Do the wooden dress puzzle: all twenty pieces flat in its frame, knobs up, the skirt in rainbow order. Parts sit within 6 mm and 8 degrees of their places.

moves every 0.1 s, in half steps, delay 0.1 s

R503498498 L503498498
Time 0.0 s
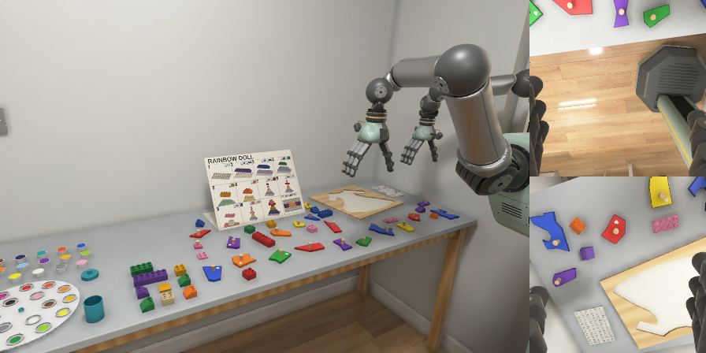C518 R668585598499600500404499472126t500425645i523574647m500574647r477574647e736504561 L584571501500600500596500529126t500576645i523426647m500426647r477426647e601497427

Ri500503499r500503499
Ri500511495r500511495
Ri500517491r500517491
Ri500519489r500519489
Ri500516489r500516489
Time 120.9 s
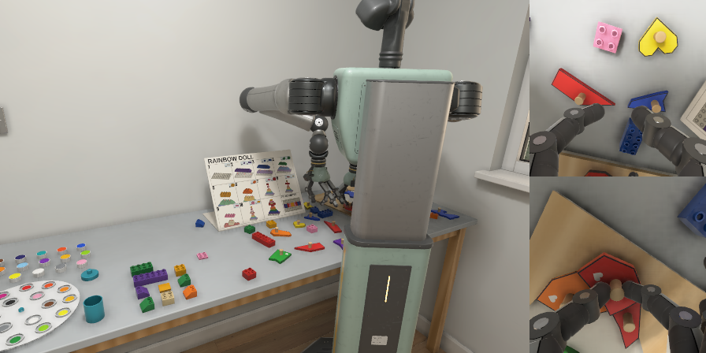C518 R601640606494600501403494525008t500485644i523582643m500511646r477584642e671539595 L558625571505600496430507571025t500522645i523398629m500480647r477398630e488527589

R502498499
hold
hold
hold
L503500498
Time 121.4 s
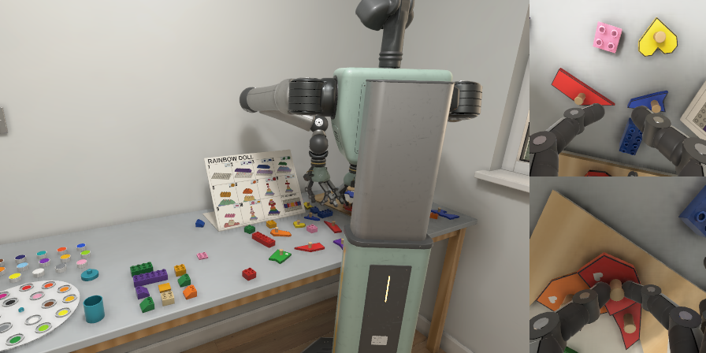C518 R601640607494600501403494525008t500485644i523582643m500511646r477584642e672539595 L558625571505600495430507571025t500522645i523398629m500480647r477398630e488527589

R503498498
hold
hold
hold
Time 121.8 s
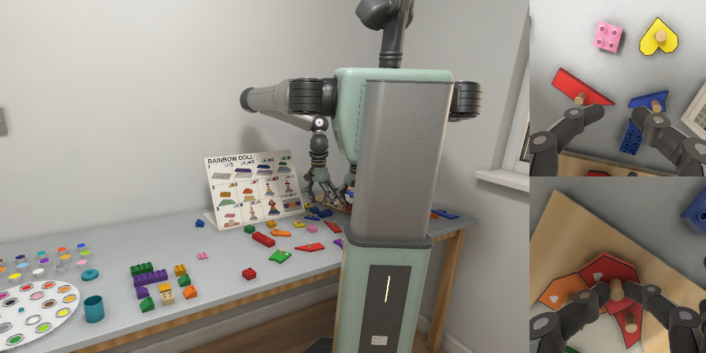C518 R601640607494600501403494525008t500485644i523582643m500511646r477584642e672539595 L559625571505600495430507571025t500522645i523398629m500480647r477398630e489527589

R501498502501496509500
R503498505500494514500
R507500503498496516500
R504502500498498511500
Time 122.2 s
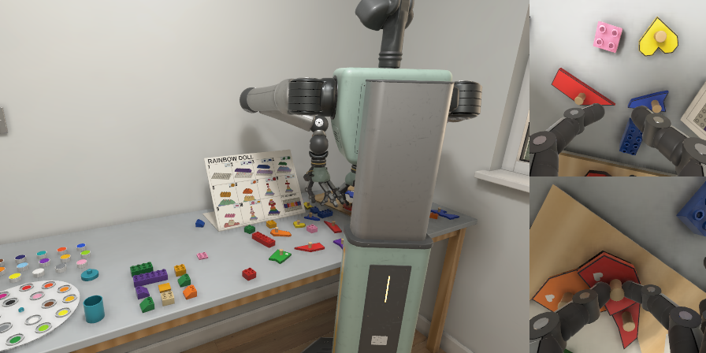C518 R601640607487599500403488522008t500485644i523582643m500511646r477584642e676539594 L559625571505600495430507571025t500522645i523398629m500480647r477398630e489527589

R502504499499500506500
R499504498
hold
hold
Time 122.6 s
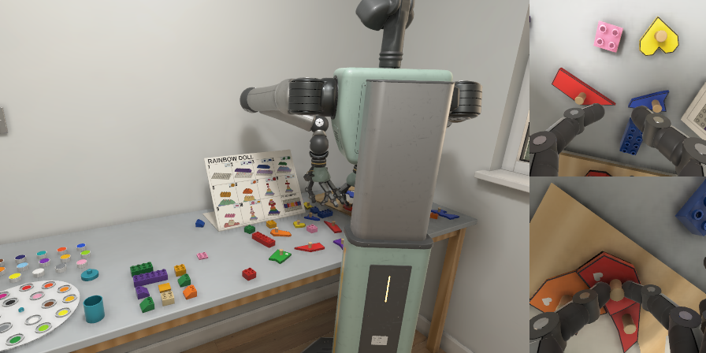C518 R602641608484599499404484522008t500485644i523582643m500511646r477584642e679540592 L559625571505600495430507571025t500522645i523398629m500480647r477398630e489527589

R503498498
hold
hold
R499500498501500497500
R499502498503500493500
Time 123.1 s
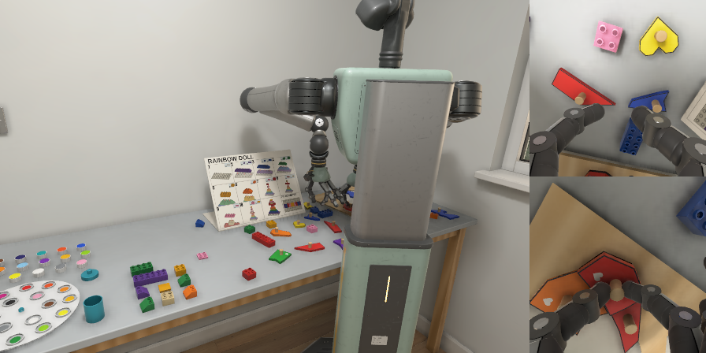C518 R602641607484599499404484522008t500485644i523582643m500511646r477584642e680541592 L559625571505600495430507571025t500522645i523398629m500480647r477398630e489527589

R498502497505500490500
R498502497505500490500
R498504497505500492500
R501504497
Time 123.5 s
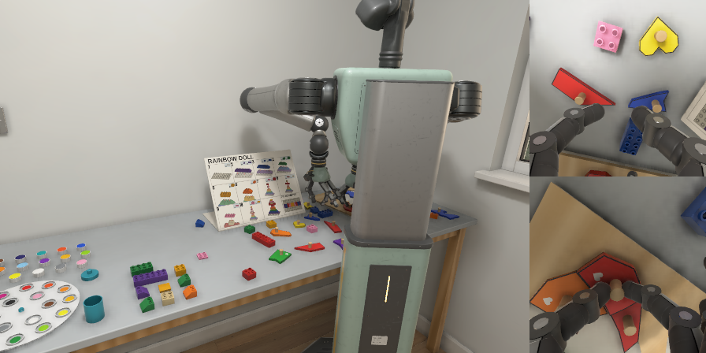C518 R601642607490599502403490522008t500485644i523582643m500511646r477584642e675540593 L559625571505600495430507571025t500522645i523398629m500480647r477398630e489527589

R501504497e491496504
Re495494503
R499502498
hold
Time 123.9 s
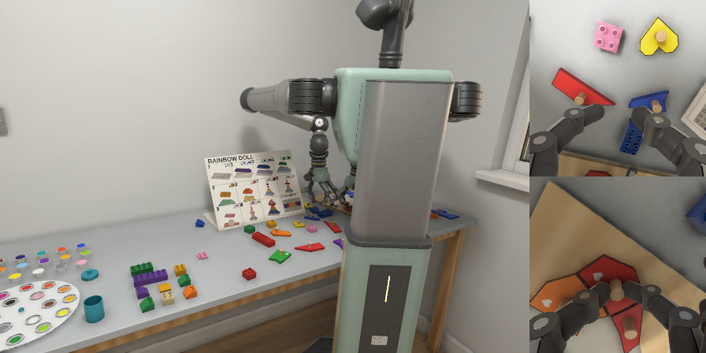C518 R601643607491600503403491522008t500485644i523582643m500511646r477584642e673540594 L559625571505600495430507571025t500522645i523398629m500480647r477398630e489528589

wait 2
Rt500502500m500496499
Rt500499500m500499500
Rm500501500
hold
Rt500499500m500501500
Rm500502500
Rt500495500i500501499m500505500r500501499
Rt500492500i500511494m500507500r500509494
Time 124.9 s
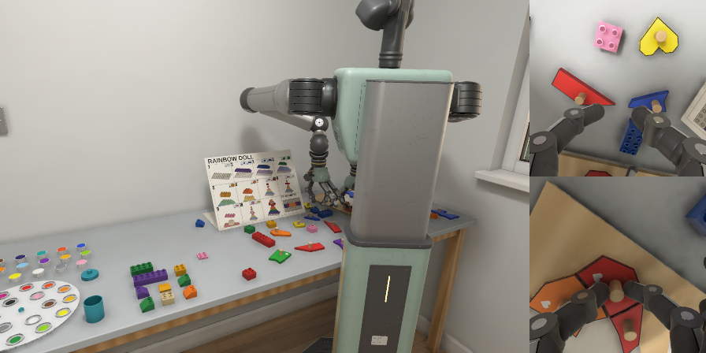C518 R601644607491600503403491522012t500483645i523582643m500513646r477584642e673540594 L559625571505600495430507571025t500522645i523398629m500480647r477398630e489528589

R502498499t500492500i500514492m500506500r500512492
Rt500493500i500513491r500513491
Rt500495500i500509493r500510492
Rt500496500i500507494
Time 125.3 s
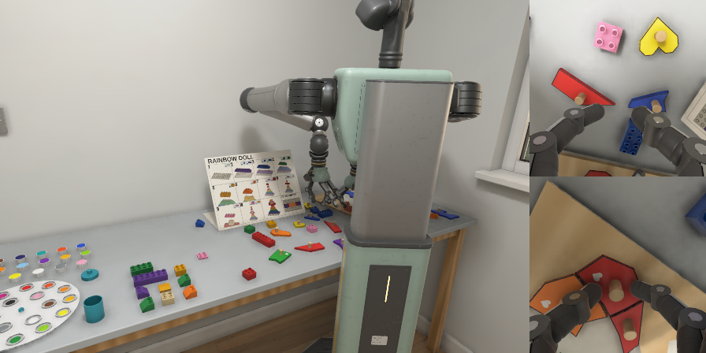C518 R601643607491600503403491522026t500476644i523596635m500519647r477597634e673540594 L559625571505600495430507571025t500522645i523398629m500480647r477398630e489527589

R502488499i500508493r500503497 L491498494
R502470499t500499501i500504496 L471498488
R498450497500498500500t500503500i500503497r500503498 L439498480
R491438494500494500500t500505500i500503497 L408498468
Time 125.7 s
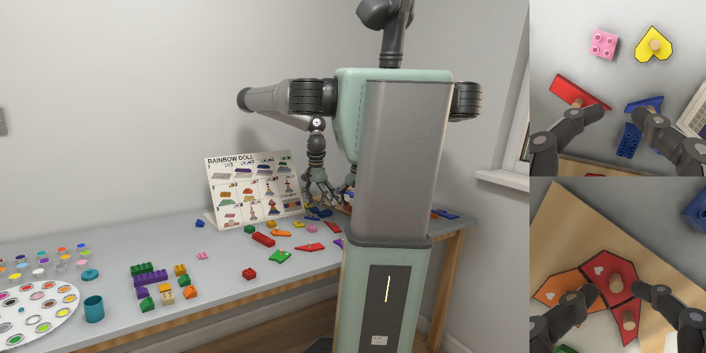C518 R601639607491600503403491522029t500473645i523600632m500520647r477598633e674538594 L554625569505600495430507571025t500522645i523398629m500480647r477398629e485527587

R475446487500478500500r500504496 L387498461e387486390
R452472476499456498500 L378500457e383480361
R437492472499438498500r500502498 L376500458e390486333
R441500474499432498500 L381500460
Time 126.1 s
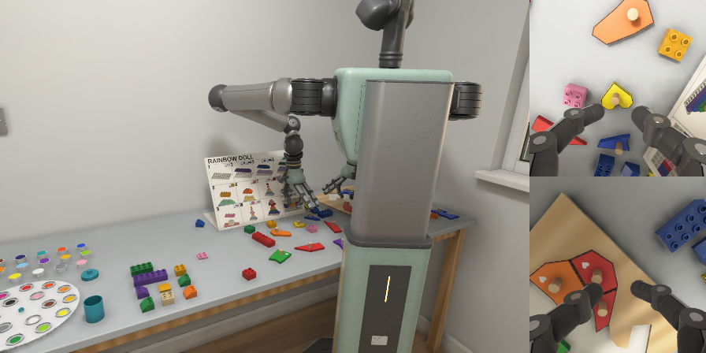C518 R594631604491600501400491499024t500477645i523600631m500520647r477602629e670533597 L530625562505600496430507571025t500522645i523398629m500480647r477398630e462525564

R447502477500430500500 L381498460
R453502478500430500500 L380498458
R454502477500430500500e437484505 L379498459
R453502478500428500500e433480503 L379498459
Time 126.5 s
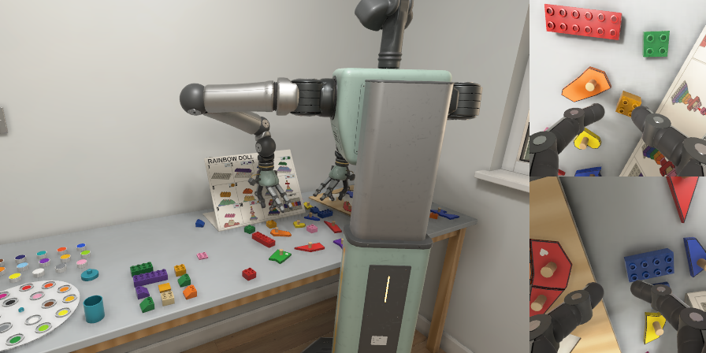C518 R582631599493600496414492449024t500478645i523600631m500520647r477603629e656531599 L503625553505600495430507571025t500522645i523398629m500480647r477398630e447523522

R454502480502428499500e431484499 L376498458
R454502480502428499500e429486496 L376498458501500502500
R454502480500428500500e429486493 L379498459
R454504480500428500500e427486490 L381498460
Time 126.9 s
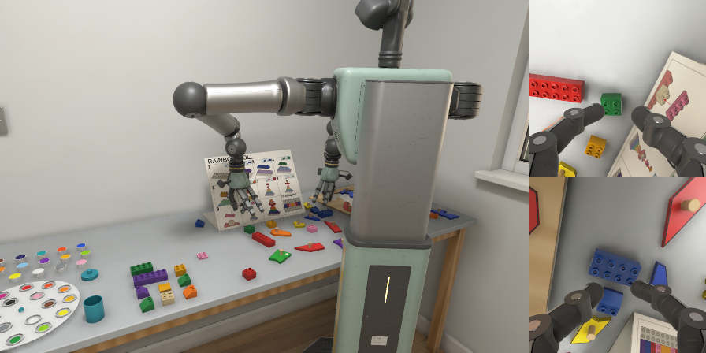C518 R571632594497600494454493412024t500478645i523600631m500520647r477603629e641527599 L476625545505600495430507571025t500522645i523398629m500480647r477398630e450520488

R450506477501430502500e426484485 L394498464
R445508474501430502500e420488480 L419498474
R446512475502434499500e419496474 L449498483
R453520478500446500500e439518475 L474498488
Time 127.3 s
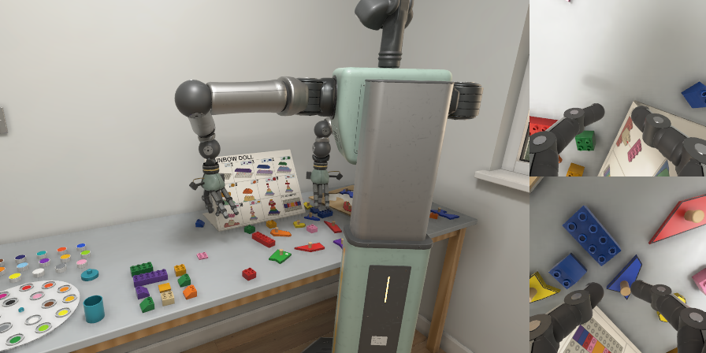C518 R559634590500600493505493400024t500478645i523600631m500520647r477603629e626524596 L455625538505600495430507571024t500522645i523398629m500480647r477398630e455519477

R467520486501464502500e465532482 L491498494
R485514491501480502500e484528489 L501496497
Re490516495
R502502496500498500500 L502498499
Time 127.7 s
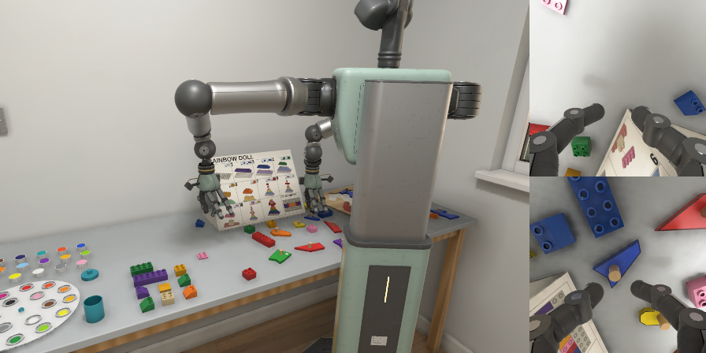C518 R553638587502600494529494404024t500478645i523600631m500520647r477603629e617529592 L453625537505600495430507571024t500522645i523398629m500480647r477398630e455519476

hold
hold
hold
R503504501
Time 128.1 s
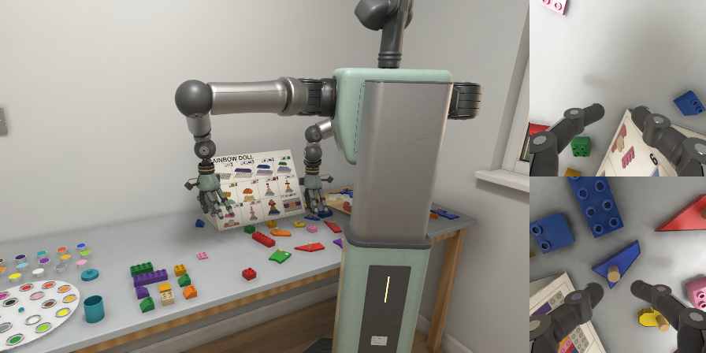C518 R553638587502600494529494404024t500478645i523600631m500520647r477603629e616530592 L452625537505600495430507571024t500522645i523398629m500480647r477398630e455519476

R504508502 L503498498
R503514501
R502518499
R502520499
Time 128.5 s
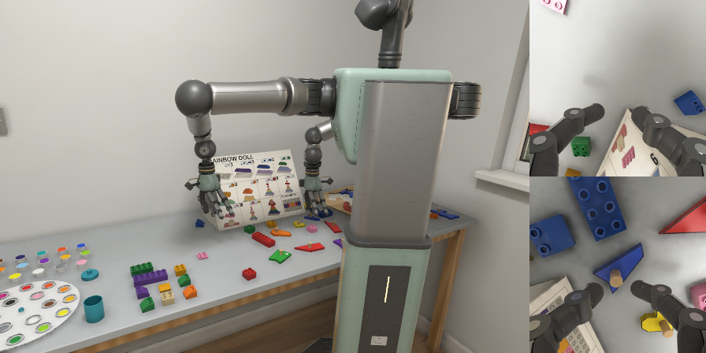C518 R553641587502600494529494404024t500478645i523600631m500520647r477603629e616531591 L453625537505600495430507571024t500522645i523398629m500480647r477398630e455519476

R502518499e501526494
R502516499e501528494
R503512498e504524495
hold
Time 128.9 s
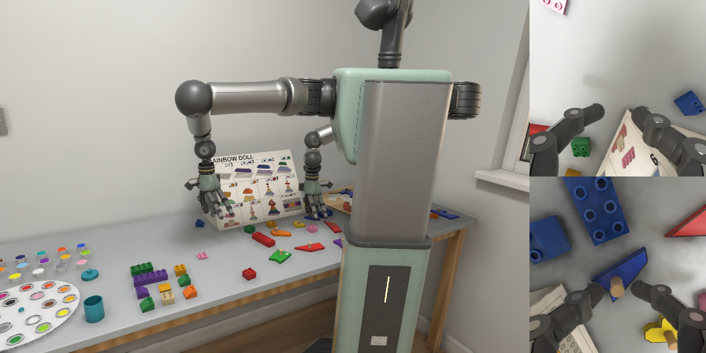C518 R553645588502600494529493404024t500478645i523600631m500520647r477603629e616536591 L452625537505600495430507571024t500522645i523398629m500480647r477398630e455519476

hold
R502498499
hold
Rt500501500i500502498m500498500
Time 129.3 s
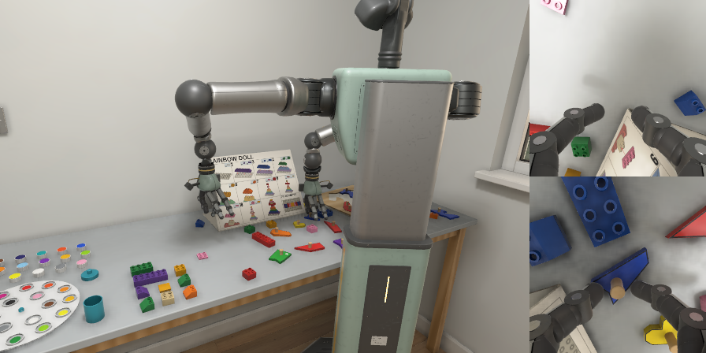C518 R553645588502600494529494404024t500478645i523600631m500520647r477603629e617537590 L452625537505600495430507571024t500522645i523398629m500480647r477398630e455519476

Rt500504500m500495500
hold
Rt500504500m500495500
Rt500504500i500503497m500495500
Rt500504500m500495500
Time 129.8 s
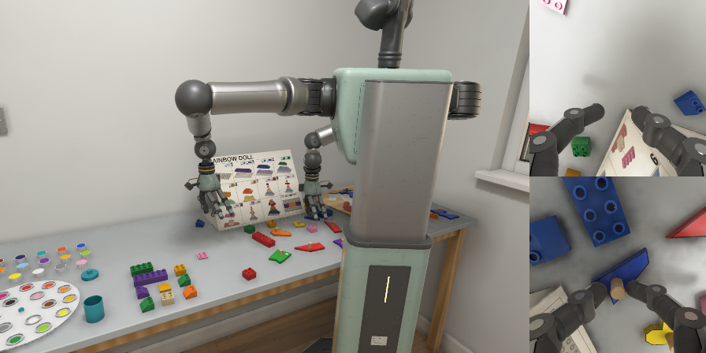C518 R553645588502600494529494404016t500481645i523599632m500515647r477603629e617537590 L453625537505600495430507571024t500522645i523398629m500480647r477398630e455519476

Rt500504500m500495500
Rt500504500m500495500
Rt500502499i500503497m500495498r500499501
Rt500504498i500500499m500492496r500495504
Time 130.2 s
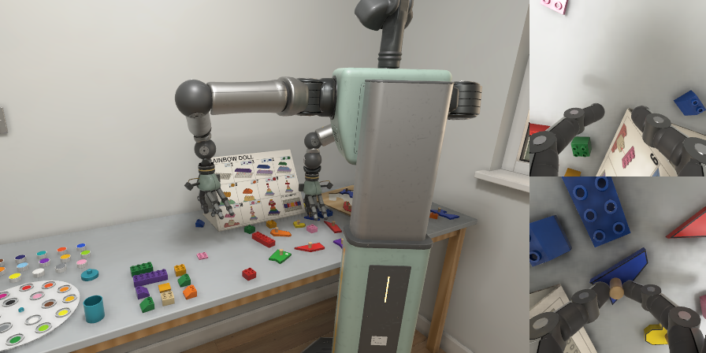C518 R553645588502600494529494404009t500484645i523599633m500511647r477603629e617537590 L453625537505600495430507571024t500522645i523398629m500480647r477398630e455519476

R502496499i500497502r500494505 L504498500
R502480499t500506498i500496503m500491496r500494505 L521498503501504502500
R503458498i500498502m500492497r500494505 L543500508501510502500
R508442502501504502500r500494505 L572502516501516502500e490504521
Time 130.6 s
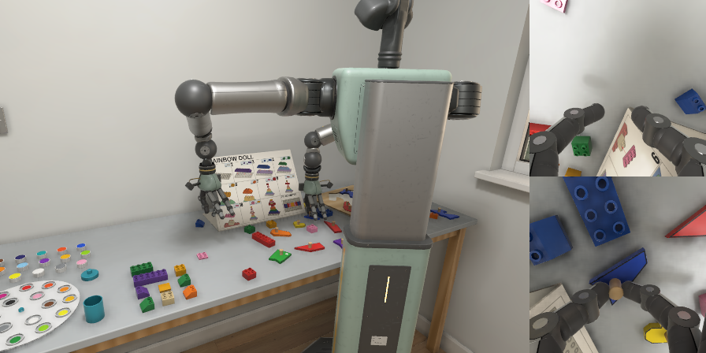C518 R553643588502600494529494404008t500484644i523593637m500510646r477597633e617536591 L454625538504600495431506572024t500522645i523398629m500480647r477398630e455519476

R518434510500514500500i500501500r500493505 L599506524502520499500e484512539
R544450524500534500500 L614508534500524500500e472510568
R568476539500552500500 L616510537499524498500e469510596
R575490547500564500500i500499500m500491497r500496502 L617512539499522498500e470510619
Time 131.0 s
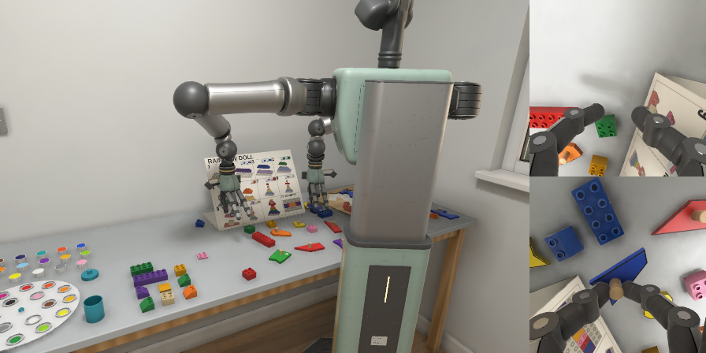C518 R558632590501600494516494402008t500485644i523592638m500510647r477590639e625530595 L473627543503600495442505581024t500522645i523398629m500480647r477398630e452520485

R573496543500570500500 L617514539497522499500e472512646
R565498539500572500500r500496502 L617514534496524498500
R560498535500570500500r500496502 L615512535495524496500
R559498533500570500500e562498503 L619512533495524496500
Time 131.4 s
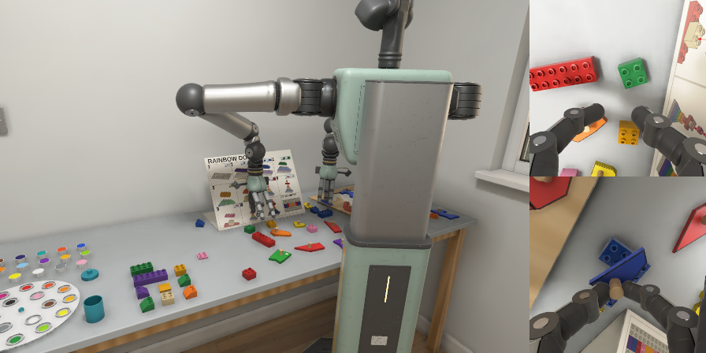C518 R573630600498600494466494406008t500485644i523587641m500510647r477586641e643532598 L498630552503600493456508590024t500522645i523398629m500480647r477398630e446523516

R559498533500570500500e554486503 L619510530495524496500e554516688
R557498533500572500500e552494500 L623506528498524497500
R555500531500572500500 L622502527502524496500
R554498529500572500500 L623500521507526493500
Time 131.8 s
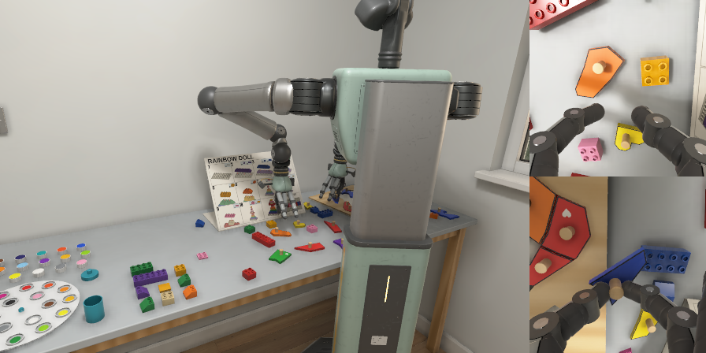C518 R585630608495600496423494436008t500485644i523586642m500510647r477583643e656531599 L524633558504599489473511596024t500522645i523398629m500480647r477398630e457526556

R553498528500570500500 L623496518511526491500
R552498529500570500500 L621496515510526489500
R553498530500572500500 L621498515506526491500
R552498533502570499500 L618504514505530497500e631516582
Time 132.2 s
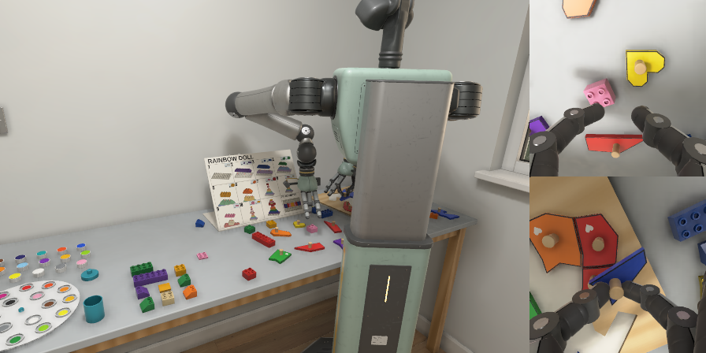C518 R597630615493600499401493485008t500485644i523586642m500510647r477583643e668534597 L550633563508600494493507600024t500522645i523398629m500480647r477398630e478532581

R554498532502570499500 L611512514504534502500
R557500533500572500500e537504488 L584520508501530509500
R557498533500572500500e536498489 L552524503499524513500
R557498533500570500500e529486493 L524518501499516510500
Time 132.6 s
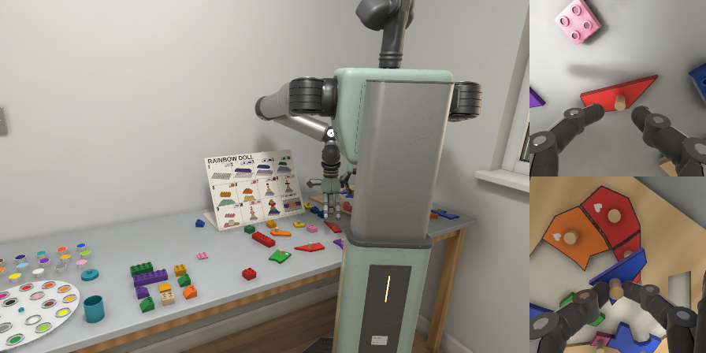C518 R609631623494600502407494537008t500485644i523586642m500510647r477583643e677536594 L573635566505600494515505599024t500522645i523398629m500480647r477398630e506536596

R559498536500570500500e529484493 L509510499500508507500
R564500540502572499500
R568504542502570499500
R571512545500564500500
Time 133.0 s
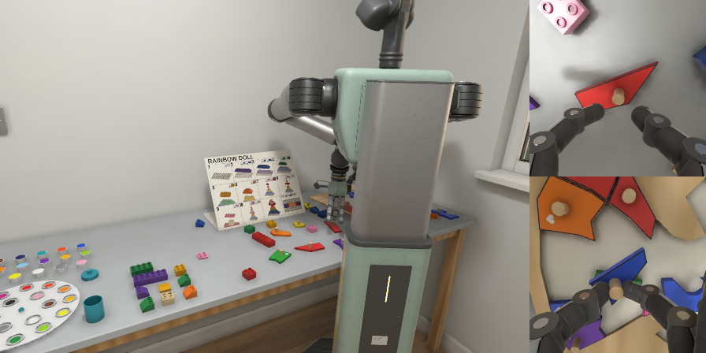C518 R622631631496600505439493579008t500485644i523586642m500510647r477583643e684534592 L576638566498600494522507597024t500522645i523398629m500480647r477398630e516538598

R564522540500554500500
R540534525500532500500
R512538507
R498530497502502499500 L499500498
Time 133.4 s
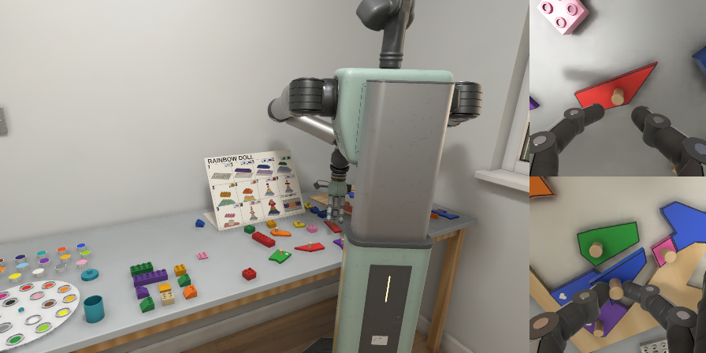C518 R635636639498600506474494596008t500485644i523586642m500510647r477583643e688538589 L576638566498600494522507597024t500522645i523398629m500480647r477398630e516538598

R496514498
R499504498
hold
hold
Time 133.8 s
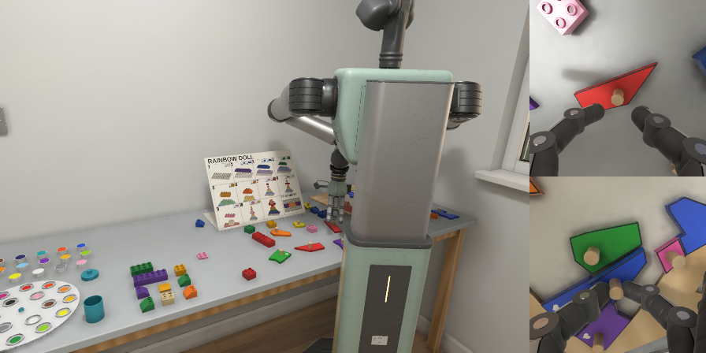C518 R635640639498600506475493597008t500485644i523586642m500510647r477583643e687540589 L576638566498600494522506597024t500522645i523398629m500480647r477398630e516538598

hold
hold
hold
R498498497 L497498499
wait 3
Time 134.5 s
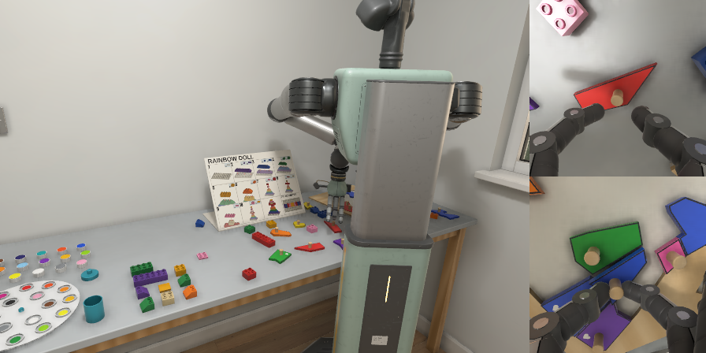C518 R635640639498600507475493596008t500485644i523586642m500510647r477583643e687540589 L576638566498600494522507597024t500522645i523398629m500480647r477398630e516538598

R498498501501500502500 L497504495
R499500506 L496510493
R499502503 L498516494
L500520496
R499502498 L498520497
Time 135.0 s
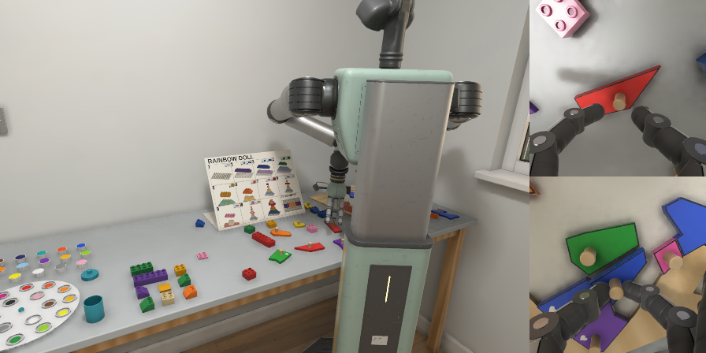C518 R635641640498600507475493596008t500485644i523586642m500510647r477583643e687540589 L576640566498600494522507597024t500522645i523398629m500480647r477398630e516539598

R500504500 L498520497
R501506497 L499516498
R501506497 L499512498
R500504496502502499500 L501506497
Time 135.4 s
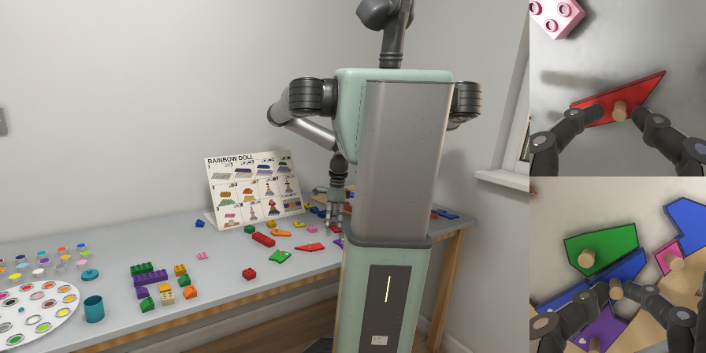C518 R635642640498600507475493596008t500485644i523586642m500510647r477583643e686541589 L576645565498600494522507597024t500522645i523398629m500480647r477398630e516542597

R500504493
R499504491500502500500
hold
hold
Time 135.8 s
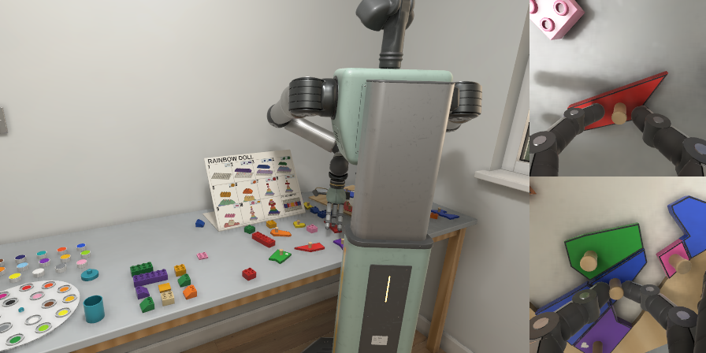C518 R635643639498600507476492597008t500485644i523586642m500510647r477583643e687542589 L576646565498600494522507597024t500522645i523398629m500480647r477398630e516543597

hold
Rt500503499i500503498m500495498 Lt500497500m500504500
Rt500501500i500501500m500500501 Lt500495500m500506500
Rt500499500m500501500 Lm500506500
Lt500495500m500506499
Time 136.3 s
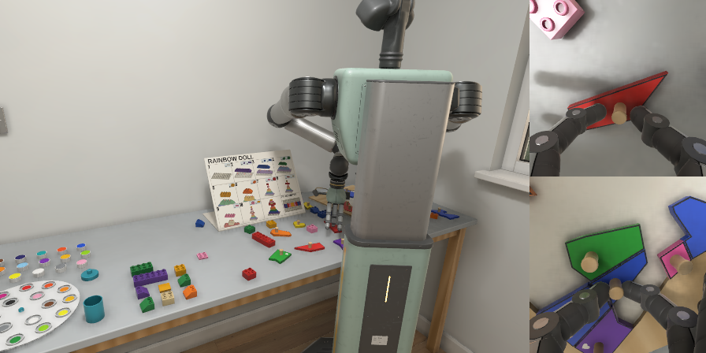C518 R635643639498600507476492597008t500485645i523586642m500511647r477583643e687542589 L576646565499600494522507597020t500520645i523398629m500483647r477398630e516543597

R501500497t500498500m500501499 Lt500495500m500506499
Rr500501499 Lm500505500
Rt500495500i500501500m500506500r500502499 Lt500501500m500501500
Rt500493500i500508494m500508500r500511494 Lt500497499i500502501m500505498r500501501
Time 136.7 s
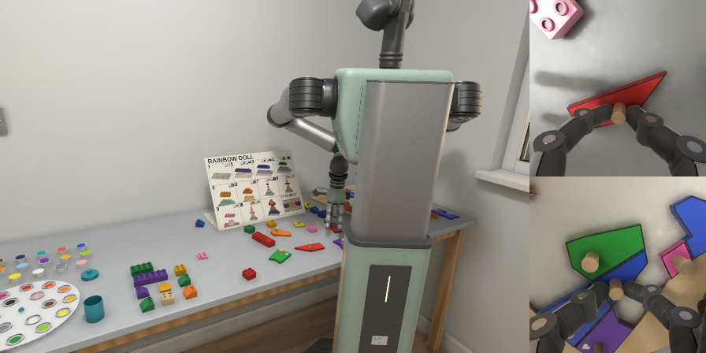C518 R635644639498600507476492597012t500483645i523587641m500512647r477583643e687542589 L576646565499600494522507597010t500515645i523398629m500488647r477398630e516543597

Ri500511492r500514491 Lt500495498i500506505m500508496r500506505
R499498498t500495500r500513491 Li500506505
Rt500496500r500509493 Lt500494498i500506505r500506505
Ri500504496r500506495 Li500506505r500506505
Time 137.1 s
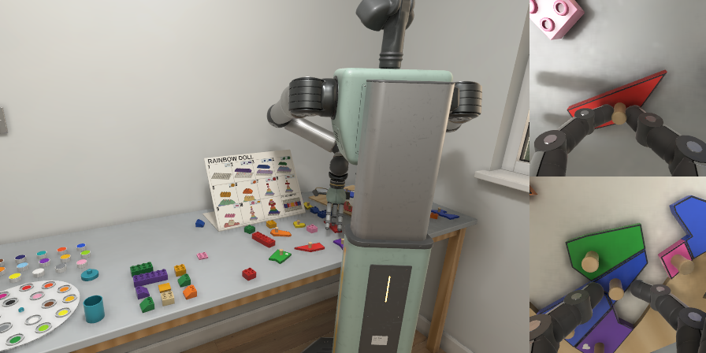C518 R635643639498600507476492597025t500477645i523595636m500520647r477596635e687542589 L576646565499600494522507597008t500515645i523402633m500490646r477402633e516543597

R499488498i500504496 L499488498i500507505r500507505
R499468498r500502498e504482502 L499466498i500507504
R503448498t500501500i500503498e509470503 L499446503500502500500i500506504m500508497r500503502
R508436497t500502500e514466503 L502432511i500507504r500503502e501442513
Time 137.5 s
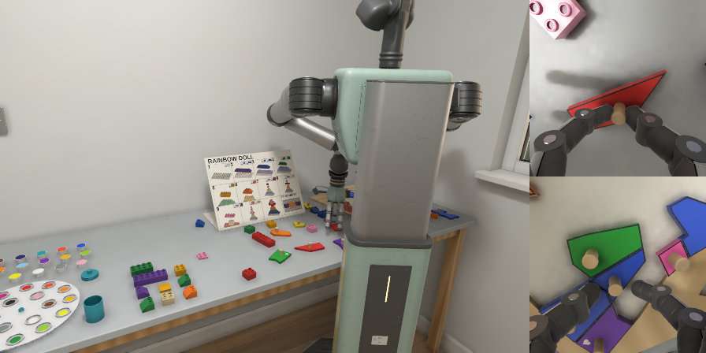C518 R635641639498600507476492597028t500475645i523597634m500520647r477602630e687540589 L576642565499600494522506597008t500515645i523410639m500489646r477410639e516541597

R529448498501492497500t500503500i500504497e526470495 L509440537500504500500e509424513
R565472498502482496500t500503500i500504496e540476484 L516462577500510500500e508430512
R596494498501470494500 L520484609500514500500e503456505
R613502499502460492500i500503497 L523494621500516500500e509476503
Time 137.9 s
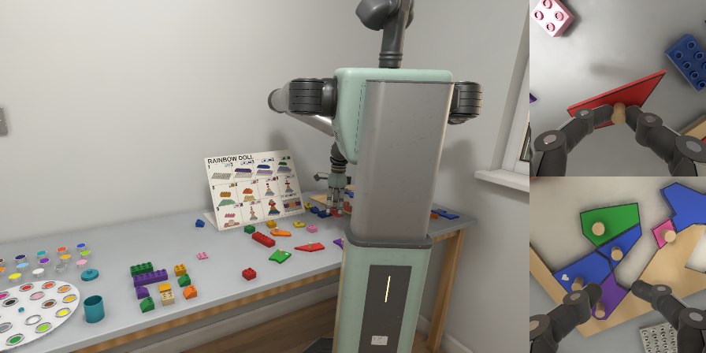C518 R642631639499600508470492595025t500477645i523600632m500520647r477602629e694534587 L577631574498600494526506596008t500515645i523416642m500489646r477412640e517527600

R620502499503452491500 L524496627502520499500e522482505
R622502498507446488500 L523496628502522499500e533484507
R621504496508444490500 L522498626502522499500e543488508
R621506496508446490500 L521498625502522499500e552490507
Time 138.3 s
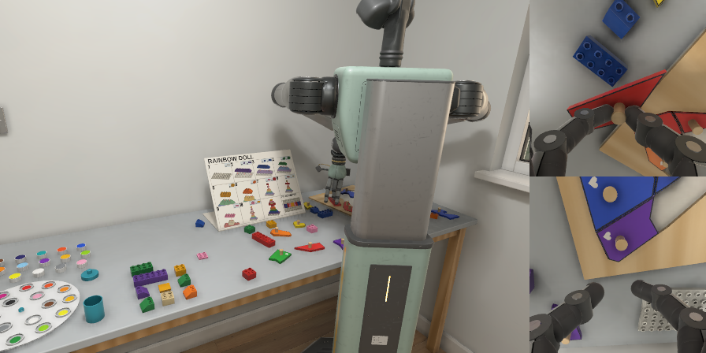C518 R668631640503599512439493579024t500478645i523599632m500520647r477602629e708529578 L583630602497600494540507592008t500515645i523417642m500489646r477412641e521522601

R620504499509450492500 L523496628502522499500e565496506
R614512496507454493500i500504496 L522500626502520499500e573514503
R593516497507464496500 L518508617502516499500e585522500
R563520498505478497500 L514518603503512501500
